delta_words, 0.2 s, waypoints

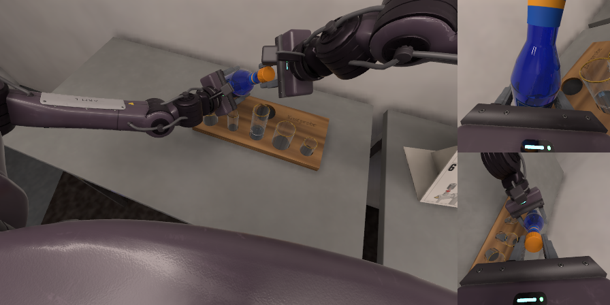R 85 333 393, -40 72 58, -12 -66 74, 32. L 34 446 495, 64 24 73, 41 70 -59, 69. Base. Head 10 60. Camera 614, 0 87 49, 100 0 0

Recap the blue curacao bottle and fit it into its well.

R left 2 down 4 away 3 close 32 L up 1 tipaway 0 close 16 B500500500
